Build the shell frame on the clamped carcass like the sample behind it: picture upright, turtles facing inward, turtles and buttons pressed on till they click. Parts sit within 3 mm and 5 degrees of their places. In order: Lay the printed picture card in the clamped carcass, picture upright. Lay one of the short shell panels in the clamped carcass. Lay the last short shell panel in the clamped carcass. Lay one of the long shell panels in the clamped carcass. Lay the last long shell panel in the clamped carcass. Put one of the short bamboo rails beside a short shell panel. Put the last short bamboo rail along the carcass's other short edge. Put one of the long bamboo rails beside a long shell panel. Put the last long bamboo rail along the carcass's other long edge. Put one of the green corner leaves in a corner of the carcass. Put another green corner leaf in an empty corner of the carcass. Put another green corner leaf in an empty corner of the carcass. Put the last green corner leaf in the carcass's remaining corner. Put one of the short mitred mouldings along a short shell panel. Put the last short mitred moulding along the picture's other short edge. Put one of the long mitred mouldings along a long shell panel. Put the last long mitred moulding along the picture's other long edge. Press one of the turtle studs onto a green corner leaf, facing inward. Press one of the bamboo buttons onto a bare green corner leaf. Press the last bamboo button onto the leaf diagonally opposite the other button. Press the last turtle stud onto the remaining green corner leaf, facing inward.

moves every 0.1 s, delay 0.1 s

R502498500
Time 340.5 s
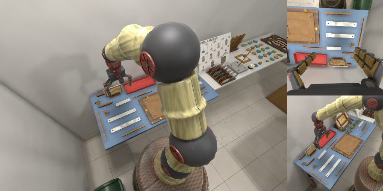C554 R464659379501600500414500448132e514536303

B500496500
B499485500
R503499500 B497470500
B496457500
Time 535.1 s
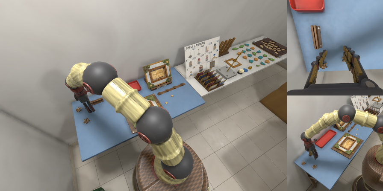C554 R398706374502600498545497411063e468574323

R442499507501500502500
R450503506502500502500
R460508505
R475513503
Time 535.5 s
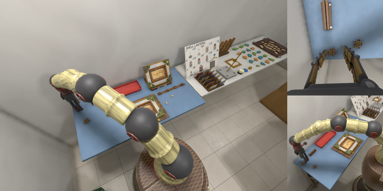C554 R375707377502600499545498411063e455589325

R488515502
R498513500
R501508500
R502503500
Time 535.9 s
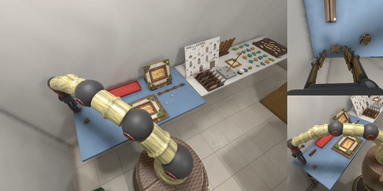C554 R370713378501600499545499411063e450598326

hold
hold
hold
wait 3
R503497499
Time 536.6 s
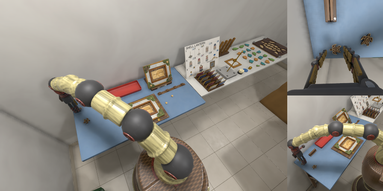C554 R370714378501600500545499411063e450599327

hold
hold
hold
R501502500500499500500
R501506499
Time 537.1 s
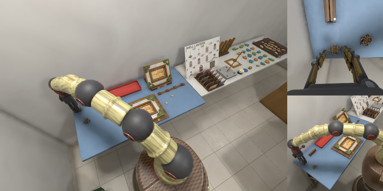C554 R370714378501600500545499411063e450598327

R502511499
R502511499
R502510499
R501505500
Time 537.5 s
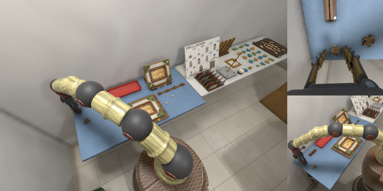C554 R370718378501600499546499411063e449601327

hold
hold
R502498499500500500460
R502499499500500500460
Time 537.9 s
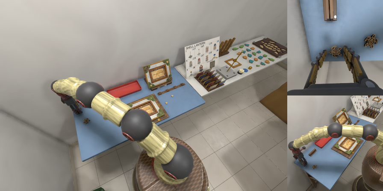C554 R370720378501600500546499411063e449602327

R501498499500500500460
hold
hold
hold
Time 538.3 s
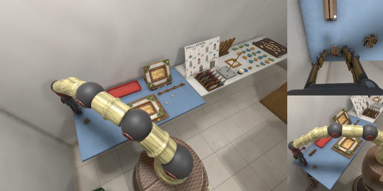C554 R370720378501600499546499411059e449602327

R502498500500500500460
R502498500500500500460
R502498499500500500490
R502498499500500501490
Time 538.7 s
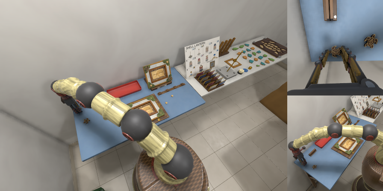C554 R370720378501600499546499411047e449602327

R502498499500500501490
hold
hold
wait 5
R501494500
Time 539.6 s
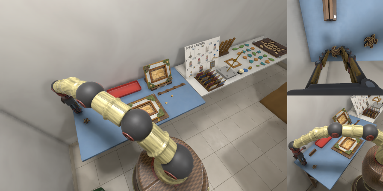C554 R370720378501600499546499411047e449602327

R503488500
R511480499500499500500
R523474498500497500500
R540471497500495500500
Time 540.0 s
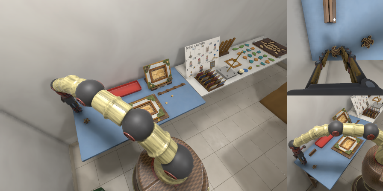C554 R373716377501600500547499412047e451598327

R555472496500493500500
R564478495500492499500
R566484495500492499500
R567493495499491499500
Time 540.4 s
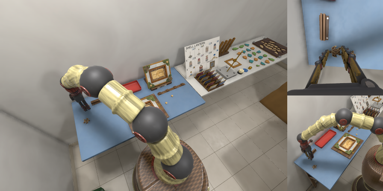C554 R394706376500600500556500417047e463579324

R567497495499491499500
R567499495500491499500
R567499496500491499500
R568499495500491499500
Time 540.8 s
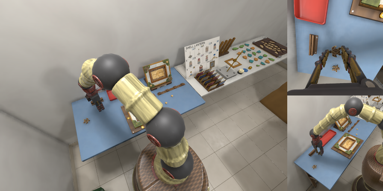C554 R421705374499600500566501425047e478565322

R568499495500491499500
R568499495500491499500
R568499495499491499500
R567498496500492499500
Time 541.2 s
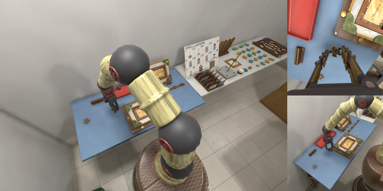C554 R449705372499600500575501434047e493557320

R567499496500492498500
R567499496500491498500
R568499495500491499500
R567498496500491499500
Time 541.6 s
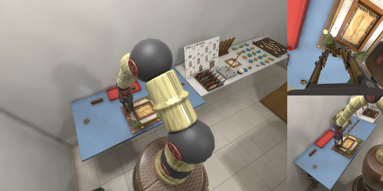C554 R476705370500600500583500444047e506551317

R568499495500491499500
R567499496500491499500
R567499496500491499500
R567499496500491498500
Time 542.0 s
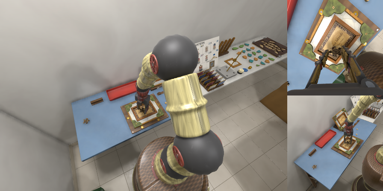C554 R502705368498600500589501455047e519548314

R565499496500492498500
R557501496500493498500
R547502497500494498500
R530504498500496498500
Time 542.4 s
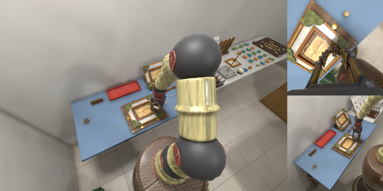C554 R527705366499600499594501465047e530546312

R515504500500498499500
R505503500
R502501500
R501500499
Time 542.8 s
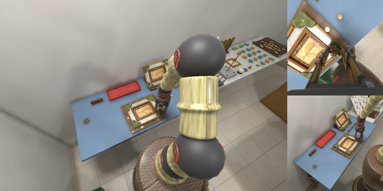C554 R533707365500600499595500468047e533547314

hold
hold
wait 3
R498499499
hold
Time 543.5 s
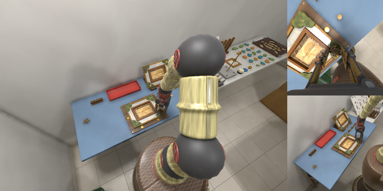C554 R533707365500600499595500468047e533547314

hold
hold
R501502499
R502504500
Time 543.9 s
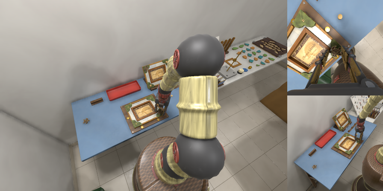C554 R532708366500600499595500468047e533547314

R502505500
R501504500
R501504499
R500503498
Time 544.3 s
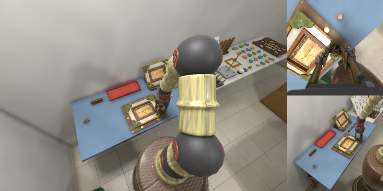C554 R533710366500600499595500468047e533549316

R500503499
R500504499
R500506499
R500508499
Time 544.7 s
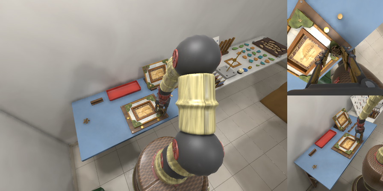C554 R533711366500600499595500468047e533549318

R500509499
R500509499
hold
hold
R500505499
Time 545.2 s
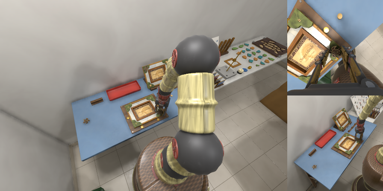C554 R533712367500600499595500467047e533550319

R500502499
R500499499
R500497499
R500496499
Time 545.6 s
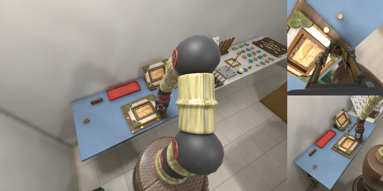C554 R533712366500600499595500467047e533550318

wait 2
R500497499
R500498499500499500510
hold
R500499499500500500500
